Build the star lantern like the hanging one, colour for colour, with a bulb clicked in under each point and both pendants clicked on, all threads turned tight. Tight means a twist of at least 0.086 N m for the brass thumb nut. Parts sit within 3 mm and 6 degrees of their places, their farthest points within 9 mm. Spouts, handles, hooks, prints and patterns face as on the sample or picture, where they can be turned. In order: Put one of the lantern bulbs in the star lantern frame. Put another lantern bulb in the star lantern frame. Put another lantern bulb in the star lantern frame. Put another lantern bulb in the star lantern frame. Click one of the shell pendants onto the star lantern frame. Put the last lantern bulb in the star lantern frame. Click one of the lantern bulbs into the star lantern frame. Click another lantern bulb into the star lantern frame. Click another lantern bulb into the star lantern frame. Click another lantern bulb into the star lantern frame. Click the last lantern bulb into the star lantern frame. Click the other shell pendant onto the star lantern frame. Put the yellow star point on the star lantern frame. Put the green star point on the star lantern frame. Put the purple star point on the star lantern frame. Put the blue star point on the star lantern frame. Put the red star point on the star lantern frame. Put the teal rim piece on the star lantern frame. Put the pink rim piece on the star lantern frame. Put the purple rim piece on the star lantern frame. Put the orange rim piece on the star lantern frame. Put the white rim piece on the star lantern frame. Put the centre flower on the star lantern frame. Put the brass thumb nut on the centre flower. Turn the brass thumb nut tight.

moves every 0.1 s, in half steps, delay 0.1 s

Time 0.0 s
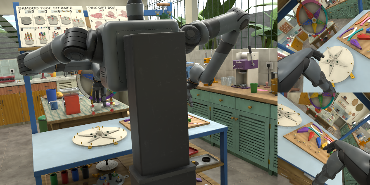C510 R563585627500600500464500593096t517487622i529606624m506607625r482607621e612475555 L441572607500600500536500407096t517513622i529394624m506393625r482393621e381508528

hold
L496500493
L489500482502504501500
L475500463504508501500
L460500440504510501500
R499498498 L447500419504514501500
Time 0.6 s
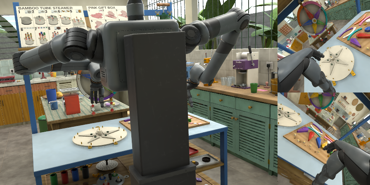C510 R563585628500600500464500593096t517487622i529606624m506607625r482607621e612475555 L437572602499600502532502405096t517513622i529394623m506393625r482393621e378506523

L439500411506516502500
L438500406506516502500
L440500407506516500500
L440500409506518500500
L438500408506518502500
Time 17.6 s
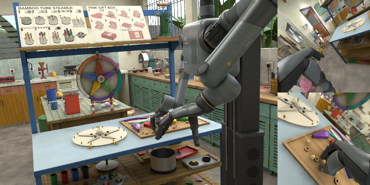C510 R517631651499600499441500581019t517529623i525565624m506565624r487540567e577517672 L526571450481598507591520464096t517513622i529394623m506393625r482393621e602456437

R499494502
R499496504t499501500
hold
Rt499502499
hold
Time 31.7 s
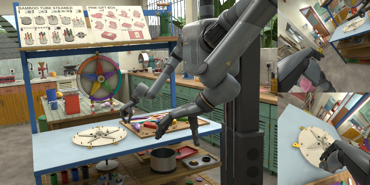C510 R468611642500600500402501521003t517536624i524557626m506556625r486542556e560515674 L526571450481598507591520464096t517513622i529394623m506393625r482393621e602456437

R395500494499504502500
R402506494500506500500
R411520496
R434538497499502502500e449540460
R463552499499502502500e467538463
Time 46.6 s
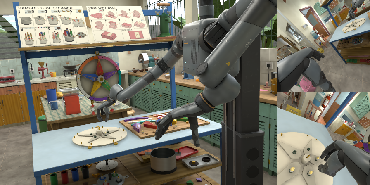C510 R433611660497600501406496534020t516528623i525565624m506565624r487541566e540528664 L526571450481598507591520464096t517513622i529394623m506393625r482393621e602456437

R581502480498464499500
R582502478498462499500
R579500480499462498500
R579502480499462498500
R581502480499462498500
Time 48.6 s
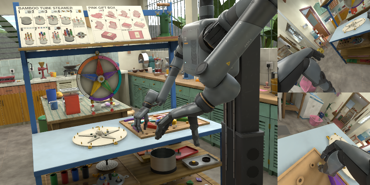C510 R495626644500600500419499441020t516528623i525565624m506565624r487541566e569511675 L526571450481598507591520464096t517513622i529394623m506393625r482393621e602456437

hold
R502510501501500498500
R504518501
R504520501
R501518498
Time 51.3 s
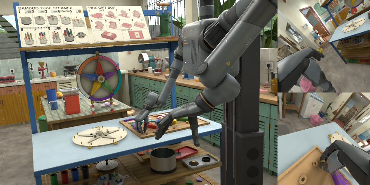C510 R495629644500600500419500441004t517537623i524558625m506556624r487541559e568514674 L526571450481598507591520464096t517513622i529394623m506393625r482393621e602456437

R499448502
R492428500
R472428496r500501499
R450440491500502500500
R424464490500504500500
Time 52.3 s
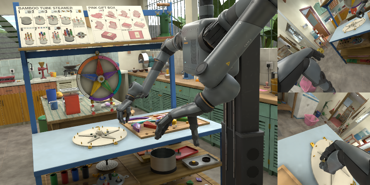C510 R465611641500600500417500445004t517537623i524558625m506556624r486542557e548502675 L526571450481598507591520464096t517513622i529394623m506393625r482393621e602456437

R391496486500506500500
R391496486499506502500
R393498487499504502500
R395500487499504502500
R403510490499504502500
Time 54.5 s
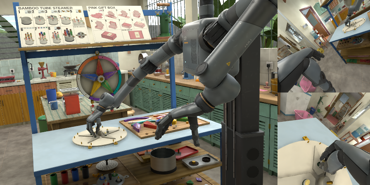C510 R420624636500600500413499450004t516536623i524557625m506555624r486542557e512526645 L526571450481598507591520464096t517513622i529394623m506393625r482393621e602456437

R502512501499500504500
R502514501499500504500
R502512501
R500510500t502511497m500495498
hold
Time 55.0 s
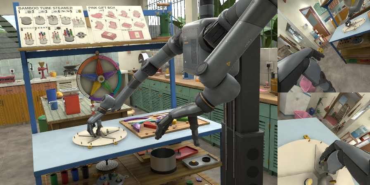C510 R421627636497600499413497450004t516536623i524557625m506555624r486542557e513529644 L526571450481598507591520464096t517513622i529394623m506393625r482393621e602456437

hold
Rt501509497i500496498m500497498
Rt500503499i500498499m500499499
Rt500499500i500501500m500501500
Rt500498500i500501500m500501500
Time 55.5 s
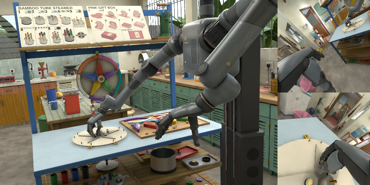C510 R420627636497600499413497450005t516535623i524557624m506556624r486542557e513530643 L526571450481598507591520464096t517513622i529394623m506393625r482393621e602456437

Rt500498500i500502500m500502500
Rt500498500i500502500m500503500
Rt500495500i501506500m500508500r500499502
Rr500499505
Rt501497500m500505500r500498506
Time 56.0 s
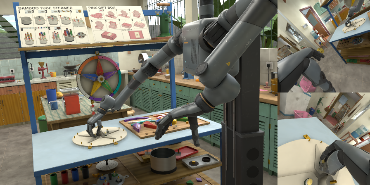C510 R420627636497600499413497450014t516531623i525562624m506561624r487542558e513530643 L526571450481598507591520464096t517513622i529394623m506393625r482393621e602456437

Rr500499506
Rr500499505
hold
R500496500r500500502
R500484500r500500501
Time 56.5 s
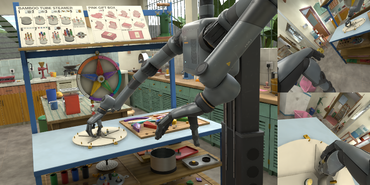C510 R420627636497600499413497450019t517529623i525565624m506565624r487540566e513530643 L526571450481598507591520464096t517513622i529394623m506393625r482393621e602456437

R502468501
R506446502500498500500
R515430505498494499500
R534440512498486499500
R555462519500476500500
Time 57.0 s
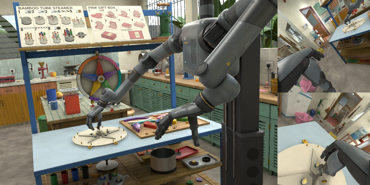C510 R423614637497600499415497448019t517529623i525565624m506565624r487540566e515519653 L526571450481598507591520464096t517513622i529394623m506393625r482393621e602456437

R574484524500468500500
R586494528499464498500
R589500529499462498500
R589502529500462500500
R592502527500460500500
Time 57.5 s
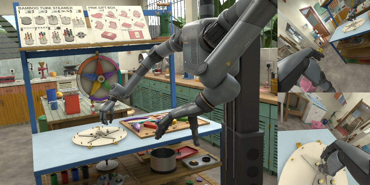C510 R444611644498600498435497424019t517529623i525565624m506565624r487540566e526511665 L526571450481598507591520464096t517513622i529394623m506393625r482393621e602456437

R592500527499460498500
R589500529499462498500
R589500529501462498500
R589500529501462498500
R589500529501462498500
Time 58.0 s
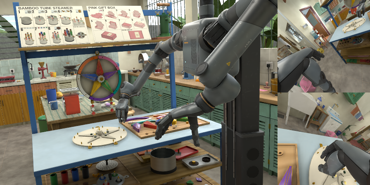C510 R469611651499600498467498406019t517529623i525565624m506565624r487540566e537505671 L526571450481598507591520464096t517513622i529394623m506393625r482393621e602456437

R589502529501462498500
R589502529501462498500
R591500529501460498500
R591500529500460500500
R589500529500462500500
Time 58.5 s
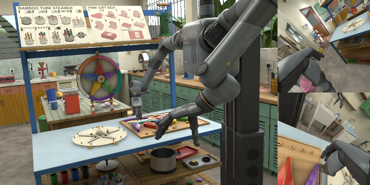C510 R494611659500600499503499400019t517529623i525565624m506565624r487540566e544498674 L526571450481598507591520464096t517513622i529394623m506393625r482393621e602456437

R590500527501462498500
R590500527501462498500
R590500527501462498500
R589500529501462498500
R589500529500462500500
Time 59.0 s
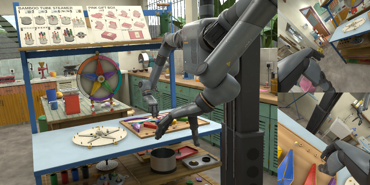C510 R518611667500600499539499408019t517529623i525565624m506565624r487540566e549491675 L526571450481598507591520464096t517513622i529394623m506393625r482393621e602456437

R589500529500462500500
R591500529501462498500
R589500529501462498500
R589498529502462501500
R590498527502462501500
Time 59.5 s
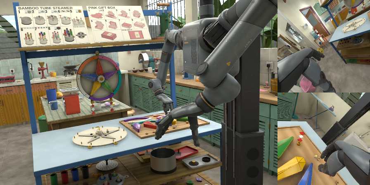C510 R543611675500600499569499428019t517529623i525565624m506565624r487540566e553485676 L526571450481598507591520464096t517513622i529394623m506393625r482393621e602456437

R590500527501462498500
R588500528501462498500
R584502527500466500500
R569518521500472500500
R554536516500478500500
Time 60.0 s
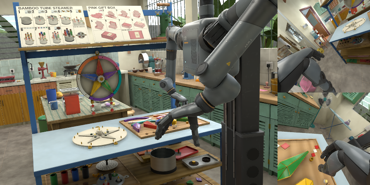C510 R567612682500600500589500455019t517529623i525565624m506565624r487540566e555480675 L526571450481598507591520464096t517513622i529394623m506393625r482393621e602456437

R533552510500486500500
R515560506502492499500
R504550501
R500530500500500500500
R498514499
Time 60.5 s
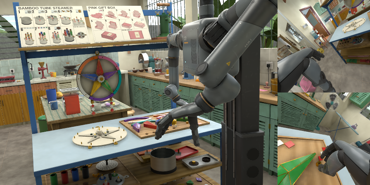C510 R573625684500600500593500464019t517529623i525565624m506565624r487540566e557491677 L526571450481598507591520464096t517513622i529394623m506393625r482393621e602456437

hold
hold
hold
R502510501e490510499
R506520502e496516499
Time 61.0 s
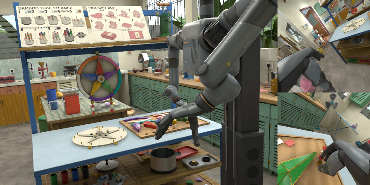C510 R573626684500600500593500464019t517529623i525565624m506565624r487540566e557493677 L526571450481598507591520464096t517513622i529394623m506393625r482393621e602456437

R504522501e498522499
R504520501502498501500e498520499
Re498512499
R500502500500500500500
hold
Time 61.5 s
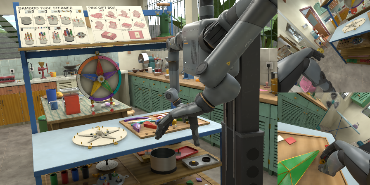C510 R573631684500600500593500464019t517529623i525564624m506564624r487540566e556498676 L526571450481598507591520464096t517513622i529394623m506393625r482393621e602456437

hold
R500500500t500502500i500498500m500498500
Rt500504500i500496500m500496500
Rt500504500
Rt500504500i500496500m500496500
Rt500504500i500496500m500496500
Rt500499500i500495500m500495500
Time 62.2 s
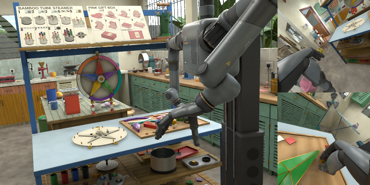C510 R573631684500600500593500464012t517532624i525561625m506561624r487540566e556498676 L526571450481598507591520464096t517513622i529394623m506393625r482393621e602456437

Rt500504499i500499499m500499499
Rt501512496i500496498m500497498r500500498
Rt502521493i500494497m500495496r500500497
Ri499492497m500492496
Ri499491497m500491496r500500497
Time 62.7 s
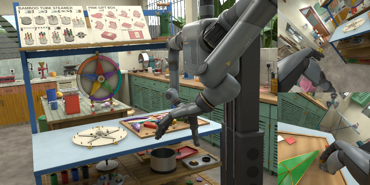C510 R573631684500600500593500464008t517535623i525559624m506559624r487540565e556498676 L526571450481598507591520464096t517513622i529394623m506393625r482393621e602456437

Rr500500497
hold
Rr500500497
hold
hold
R500496500r500501498
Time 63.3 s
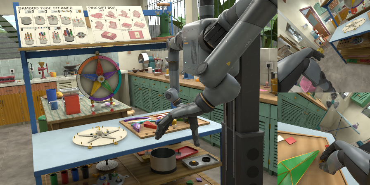C510 R573631684500600500593500464007t517535623i525559624m506559624r487540560e556498676 L526571450481598507591520464096t517513622i529394623m506393625r482393621e602456437

R500486500
R500472500
R498448499r500501499
R495430496
R483428489500504500500
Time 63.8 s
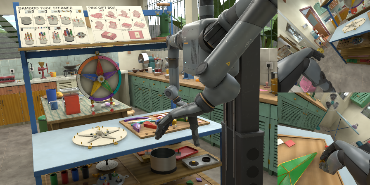C510 R573624684500600500593500464007t517535623i525559624m506559624r487541558e556491676 L526571450481598507591520464096t517513622i529394623m506393625r482393621e602456437

R463438476500510500500
R440462463498514499500
R422484454498518499500
R411496448500520500500
R408502443500520500500
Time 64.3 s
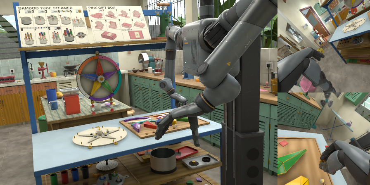C510 R561611677500600500589500455007t517535623i525559624m506559624r487542557e554479675 L526571450481598507591520464096t517513622i529394623m506393625r482393621e602456437

R408502443498522499500
R410500444498522499500
R412500446500520500500
R410500444499520502500
R410502444499520502500
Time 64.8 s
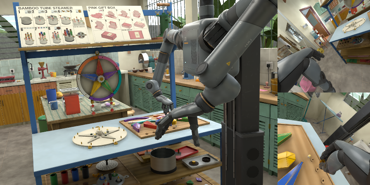C510 R536611662500600501579500439007t517535623i525559624m506559624r487542557e551485675 L526571450481598507591520464096t517513622i529394623m506393625r482393621e602456437

R410502446500520500500
R410500446498522499500
R410500446499522502500
R410500444499520502500
R410500444500520500500
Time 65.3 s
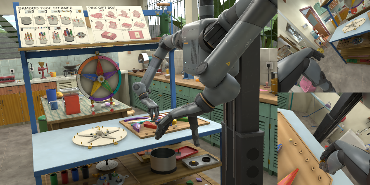C510 R512611647500600500565500424007t517535623i525559624m506559624r487542557e544495674 L526571450481598507591520464096t517513622i529394623m506393625r482393621e602456437

R410500446500520500500
R410500446499520502500
R410500446499520502500
R410500444500520500500e452534471
R412500445500520500500e449530468
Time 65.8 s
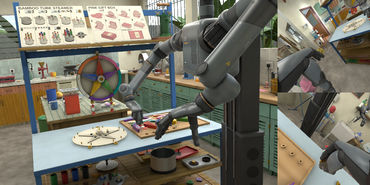C510 R487611632500600500550500413007t517535623i525559624m506559624r487542557e533507669 L526571450481598507591520464096t517513622i529394623m506393625r482393621e602456437

R410500446499522502500
R412500446499522502500
R415504448500520500500
R428520455500516500500
R443538466499512502500
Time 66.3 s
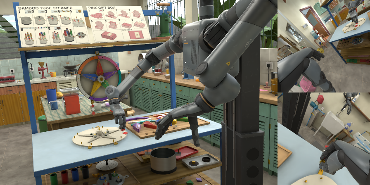C510 R463612617501600500532499405007t517535623i525559624m506559624r487542557e520516659 L526571450481598507591520464096t517513622i529394623m506393625r482393621e602456437

R468552480501508502500
R486558492
R496546499
R502528501
R502512501
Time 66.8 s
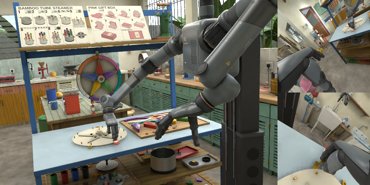C510 R454624611501600500526500403007t517535623i525559624m506559624r487542557e513527646 L526571450481598507591520464096t517513622i529394623m506393625r482393621e602456437

hold
hold
R502504501498498499500
R504510501496498501500
R504516501498498501500
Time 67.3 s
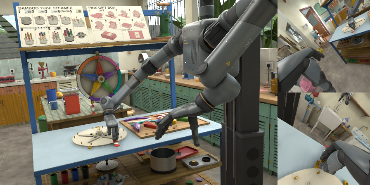C510 R454626611500600499526499404007t517535623i525559624m506559624r487542557e513528645 L526571450481598507591520464096t517513622i529394623m506393625r482393621e602456437

R503518503
R502516501500498500500
R500510500
R500504500
hold
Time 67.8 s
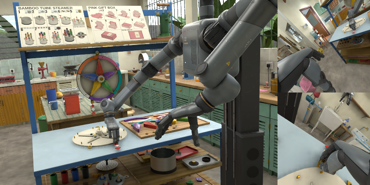C510 R455630612500600498528498404007t517535623i525559624m506559624r487542557e513531642 L526571450481598507591520464096t517513622i529394623m506393625r482393621e602456437

R500502500
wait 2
Rt502512496i499493498m500494498r500501499
Rt501504499i500498499m500498499r500501500
R500500500t500499500i500501500m500501500r500499500
Rt500499500i500501500m500501500r500499501
Rt500499500i500502500m500502500
Rt500498500i500502500m500502500
Rt500497500i500504500m500504500
hold
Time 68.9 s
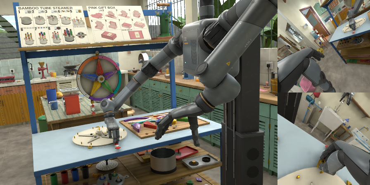C510 R455630612500600498528498404012t517533623i525561624m506561624r487542557e513531642 L526571450481598507591520464096t517513622i529394623m506393625r482393621e602456437

Ri500502500
Rt500499500r500500501
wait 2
R500498500
R500486500500502500500
R500472500500504500500r500499502
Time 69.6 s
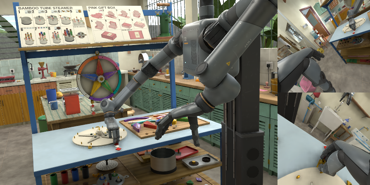C510 R455630612500600498528498404018t517530623i525564624m506564624r487542558e513531642 L526571450481598507591520464096t517513622i529394623m506393625r482393621e602456437

R500466500500512500500t500499500i500501500r500499505
R500466500500522500500t500498500r500499506
R500478500500532500500m500501500r500499505
R500492500500538500500r500500504
R501500498501538498500r500500502
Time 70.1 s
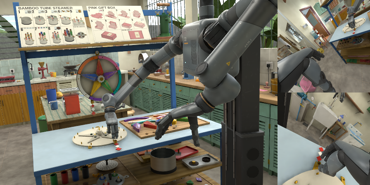C510 R455622612499600499512499401020t517529623i525565624m506565624r487540564e517525652 L526571450481598507591520464096t517513622i529394623m506393625r482393621e602456437

R499500498501536498500
R498500499500532500500
R501500502502526501500
R501498498500518500500
R500500500500510500500
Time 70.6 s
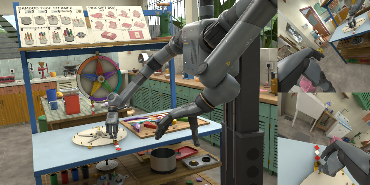C510 R454622611500600500480500402020t517528623i525565624m506565624r487540566e523523657 L526571450481598507591520464096t517513622i529394623m506393625r482393621e602456437

hold
hold
R501500498500500500500
hold
Rt500502500i500499500m500498500
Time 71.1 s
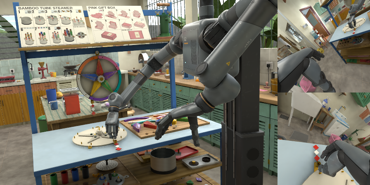C510 R455622611500600500476500403020t517528623i525565624m506565624r487540566e523523658 L526571450481598507591520464096t517513622i529394623m506393625r482393621e602456437

Rt500504500i500496500m500496500
R500504500
R500506500t500503500i500496500m500496500
Rt500503500i500496500m500496500
R502504501t500503500i500496500m500496500
R502506501t500503500i500496500m500496500
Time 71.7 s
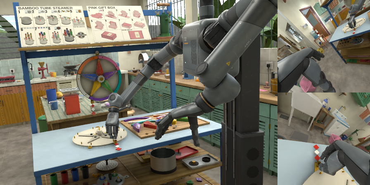C510 R455623611500600500476500403011t517533623i525560624m506560624r487540566e523524658 L526571450481598507591520464096t517513622i529394623m506393625r482393621e602456437

Rt500503500i500496500m500496500
R500504500t500503500i500496500m500496500
R500504500t500503500i500496500m500496500
R501506498t500503500i500496500m500496500
R500508500t500503500
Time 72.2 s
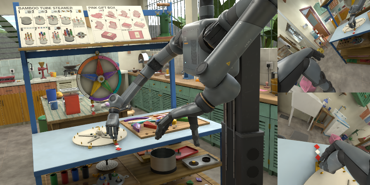C510 R455624611500600500476500403001t517537623i524554625m506554624r487540566e523524657 L526571450481598507591520464096t517513622i529394623m506393625r482393621e602456437

R502510501t500503500i500498500
R500510500t500504500
R500510500t500504499i500497499m500498499
R500510500t502520492i499488495m500490495r500500498
R500508500t506536480i498479490m500482490r500500497
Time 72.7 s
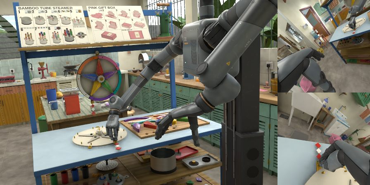C510 R455627611500600500476500403000t517540624i524553625m506551624r487540566e523526656 L526571450481598507591520464096t517513622i529394623m506393625r482393621e602456437

R502506501t508545469i498473486m500479486
R502506501502500501500r500500497
Ri498473485r500500497
hold
R496504499r500500497
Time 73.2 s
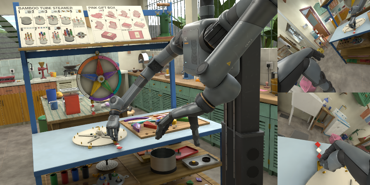C510 R455627611500600500476500403000t516543622i524551625m506544621r487540562e523526656 L526571450481598507591520464096t517513622i529394623m506393625r482393621e602456437

R496506499500502500500
R496506499500506500500r500501497
R496506499500506500500 L498500499
R496508499500504500500r500501498 L498500499
Rr500501499
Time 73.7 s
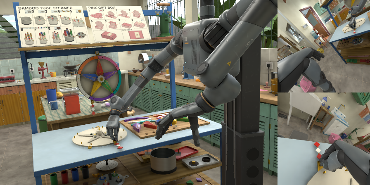C510 R455627611500600500473500404000t516543622i524551625m506544621r487541558e524527656 L526571450481598507591520464096t517513622i529394623m506393625r482393621e602456437

R496508499502502501500r500501499
Rr500501499
hold
hold
R496508499500504500500
R496508499500510500500
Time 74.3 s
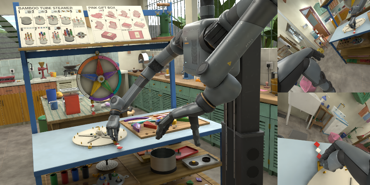C510 R455627611500600501471501404000t516543622i524551625m506544621r486543556e524526656 L526571450481598507591520464096t517513622i529394623m506393625r482393621e602456437

R496508499499516502500
R496508499499518502500
R498508501500514500500 L496500501
R498508501500510500500
hold
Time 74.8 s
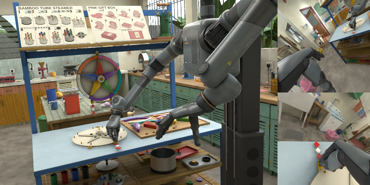C510 R455627611500600500460500408000t516543622i524551625m506544621r486543556e526526658 L526571450481598507591520464096t517513622i529394623m506393625r482393621e602456437

hold
R496512501
R496518501
R498526501
R498534501
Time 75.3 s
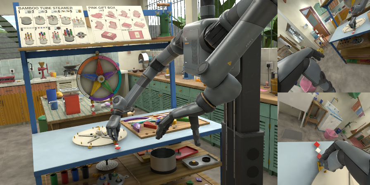C510 R455627611500600500458500409000t516543622i524551625m506544621r486543556e526526658 L527571450481598507591520464096t517513622i529394623m506393625r482393621e602456437

R498536501
R497534503502500499500t509542471
R499536504
R497536503
hold
